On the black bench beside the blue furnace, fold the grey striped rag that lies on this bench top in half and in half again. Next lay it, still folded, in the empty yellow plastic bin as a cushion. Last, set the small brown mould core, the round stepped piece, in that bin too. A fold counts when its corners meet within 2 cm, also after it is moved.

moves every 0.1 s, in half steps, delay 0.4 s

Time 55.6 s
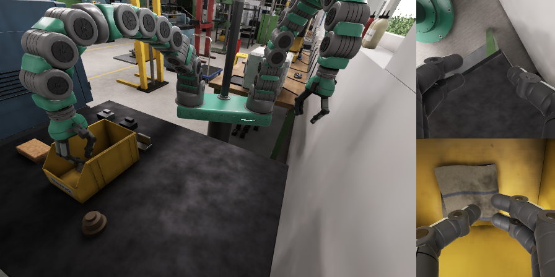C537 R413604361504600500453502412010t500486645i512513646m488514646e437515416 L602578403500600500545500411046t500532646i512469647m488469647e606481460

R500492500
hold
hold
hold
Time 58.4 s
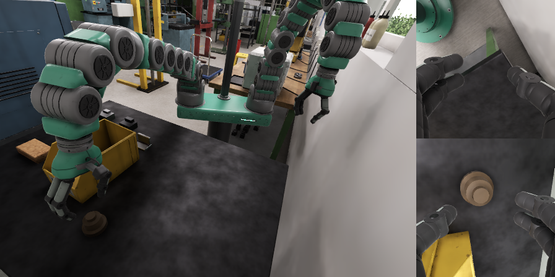C537 R438604316495598481453481414061t500460646i512539647m488539647e459537390 L602578403500600500545500411046t500532646i512469647m488469647e606481460

R500540500
R501530502
R500514500
hold
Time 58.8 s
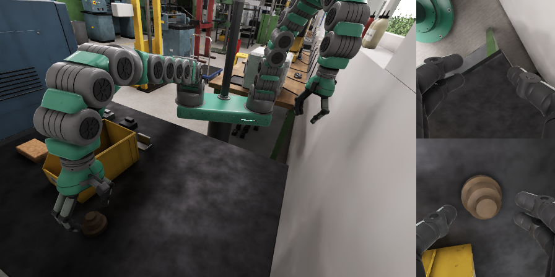C537 R438615316496599484453484413061t500460646i512539647m488539647e458544388 L602578403500600500545500411046t500532646i512469647m488469647e606481460

hold
hold
Rt500505500i500495500m500495500
hold
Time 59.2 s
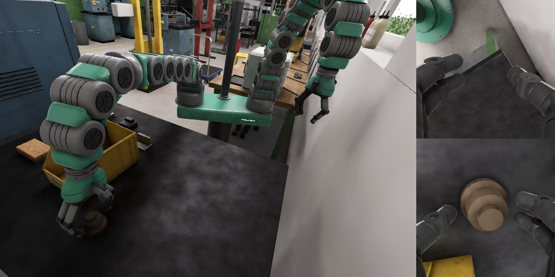C537 R438619316496599484453484413061t500460646i512539647m488539647e458545388 L602578403500600500545500411046t500532646i512469647m488469647e606481460

Rt500505500i500495500m500495500
Rt500505500i500495500m500495500
Rt500505500i500495500m500494500
Rt500505500i500495500m500494500
Rt500505500i500494500m500494500
Rt500506500i500494500m500494500
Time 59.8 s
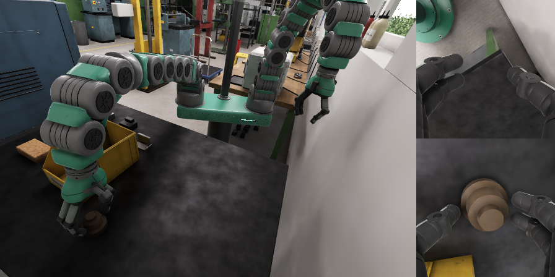C537 R438619316496599484453484413052t500465646i512534647m488534647e458545388 L602578403500600500545500411046t500532646i512469647m488469647e606481460

Rt500506500i500494500m500494500
Rt500506500i500494500m500494500
Rt500501499i500499499m500498499
Rt500505498i500496498m500496498
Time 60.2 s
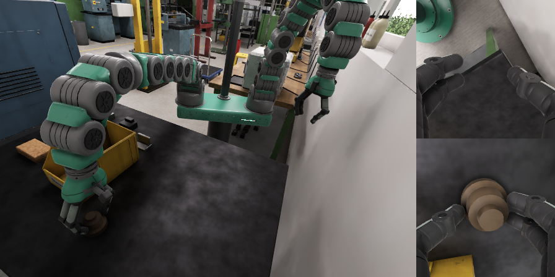C537 R438619316496599484453484413040t500471646i512528647m488527647e458545388 L602578403500600500545500411046t500532646i512469647m488469647e606481460

Rt500510496i500492497m500492497
Rt500514496i500490497m500490497
hold
Ri500491498
hold
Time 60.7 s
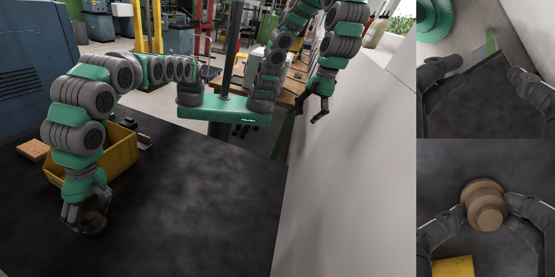C537 R438619316496599484453484413033t500474645i512525646m488524647e458545388 L602578403500600500545500411046t500532646i512469647m488469647e606481460

hold
R500488500
R500472500498500501500
R500450500494500502500
R501430502494500502500
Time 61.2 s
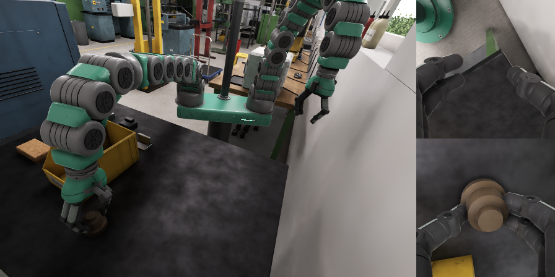C537 R438619316496599484453484413032t500475645i512525646m488524646e458545388 L602578403500600500545500411046t500532646i512469647m488469647e606481460

R499420504494500502500
R498416507492500502500
R495410510490500503500
R493410517490500503500
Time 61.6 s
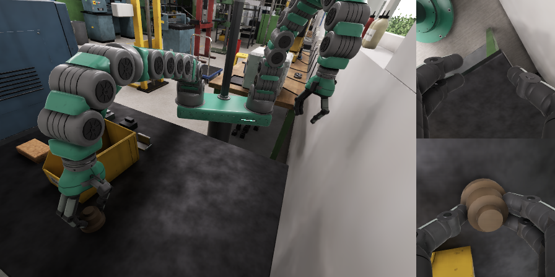C537 R438609316496598481453481414032t500475645i512525646m488524646e458539390 L602578403500600500545500411046t500532646i512469647m488469647e606481460

R486416536492500502500
R478430555496500501500
R467456574500500500500
R464482585506500498500
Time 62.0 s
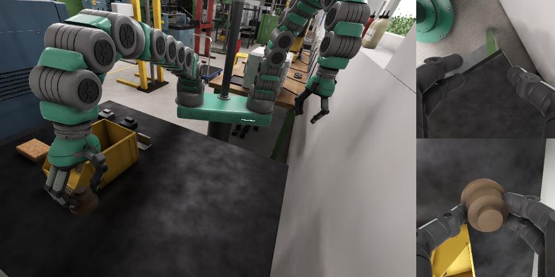C537 R437591318493597475454475415032t500475645i512525646m488524646e459525397 L602578403500600500545500411046t500532646i512469647m488469647e606481460

R462494592510500497500
R460498593510500497500
R458498591510500497500
R458498591510500497500
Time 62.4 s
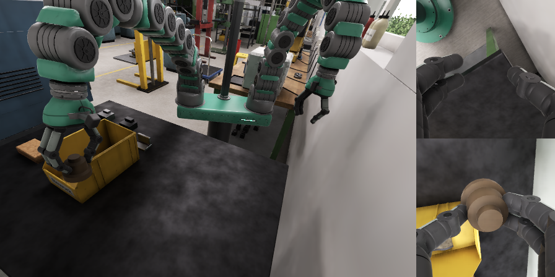C537 R431581333493596474454474415032t500475645i512525646m488524646e455509411 L602578403500600500545500411046t500532646i512469647m488469647e606481460

R463500587510500497500
R467498580508500498500
R475496559506500498500
R484498537
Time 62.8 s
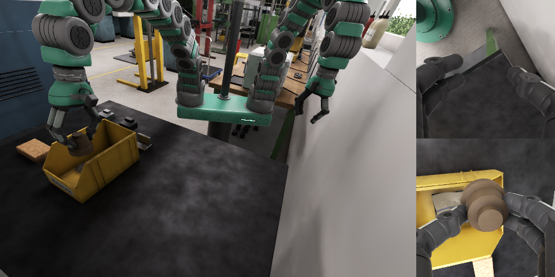C537 R422581353495598480453480414032t500475645i512525646m488524646e448501425 L602578403500600500545500411046t500532646i512469647m488469647e606481460

R492498515
R497498505503500501500
R500498500
hold
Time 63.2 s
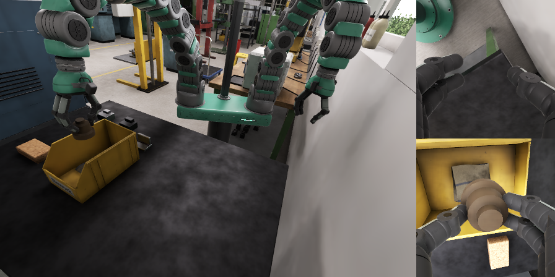C537 R416580366496599483453484413032t500475645i512525646m488524646e443497435 L602578403500600500545500411046t500532646i512469647m488469647e606481460

R500500500
R500512500
R500528500
R500552500
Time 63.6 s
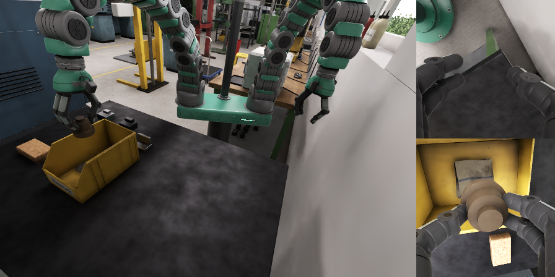C537 R416580367496599484453484413032t500475645i512525646m488524646e443497434 L602578403500600500545500411046t500532646i512469647m488469647e606481460

R500574500
R500588500
R500588500
R503580501
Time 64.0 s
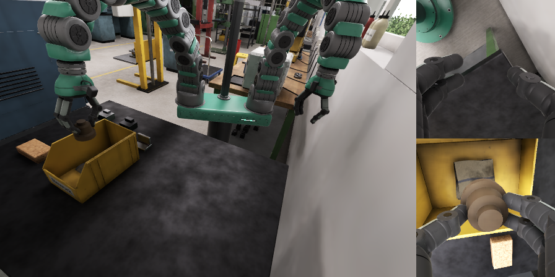C537 R416586367496599484453484413032t500475645i512525646m488524646e442499434 L602578403500600500545500411046t500532646i512469647m488469647e606481460

R502568499
R500550500
R500538500
R500528500
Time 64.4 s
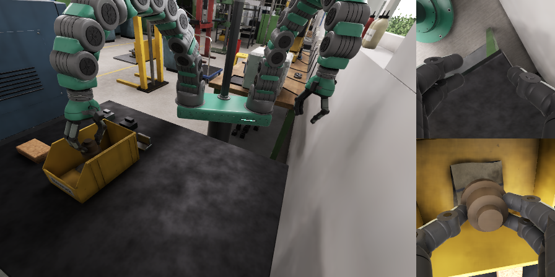C537 R416605367496599485453485413032t500475645i512525646m488524646e440507430 L602578403500600500545500411046t500532646i512469647m488469647e606481460

R501522502
R500512500
hold
hold
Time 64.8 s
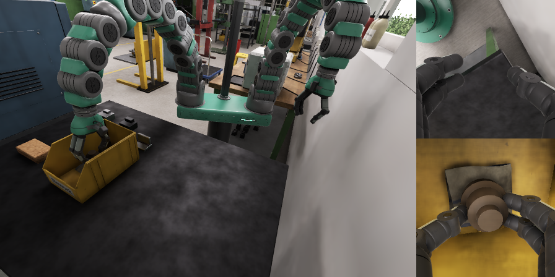C537 R416614367496599485453485413032t500475645i512525646m488524646e438512428 L602578403500600500545500411046t500532646i512469647m488469647e606481460

hold
hold
hold
hold
hold
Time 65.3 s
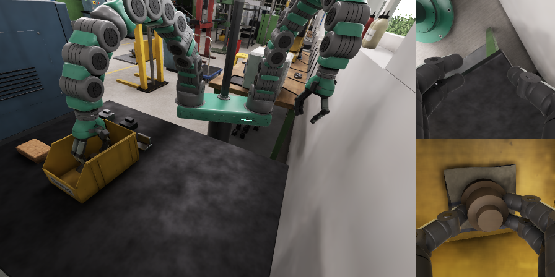C537 R416616367496599484453484413032t500475645i512525646m488524646e438513427 L602578403500600500545500411046t500532646i512469647m488469647e606481460

R500500500
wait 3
Rt500506498i500495499m500495499
R500502500t500501500i500499500m500499500
Rt500499500i500501500m500501500
Rt500499500i500502500m500502500
Rt500498500i500503500m500503500
Rt500498500i500503500m500503500
Rt500493500i500507500m500507500
Ri500505500
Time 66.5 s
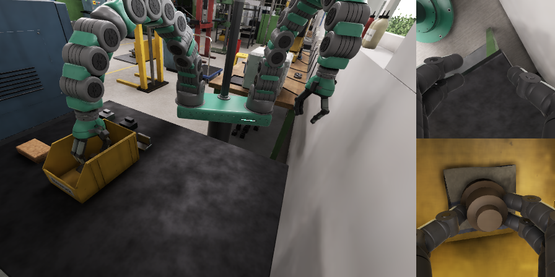C537 R416616367496599484453484413035t500473646i512526647m488525647e438513427 L602578403500600500545500411046t500532646i512469647m488469647e606481460

hold
hold
hold
hold
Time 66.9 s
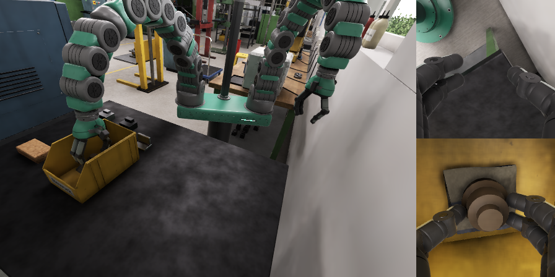C537 R416616367496599484453484413046t500468646i512532647m488531647e438513427 L602578403500600500545500411046t500532646i512469647m488469647e606481460

R500488500
R500476500
R500462500
R500452500
R500438500504500499500
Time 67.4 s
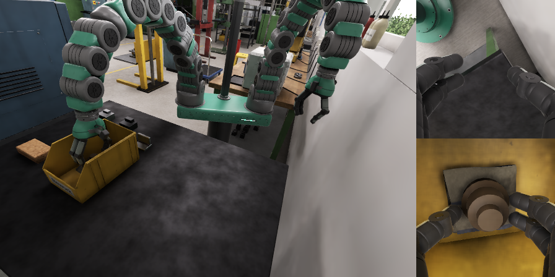C537 R416615367496599484453484413049t500466646i512533647m488533647e438513428 L602578403500600500545500411046t500532646i512469647m488469647e606481460

R499428498510500497500
R499416498513500496500
R499412496515500495500
R499414496515500495500
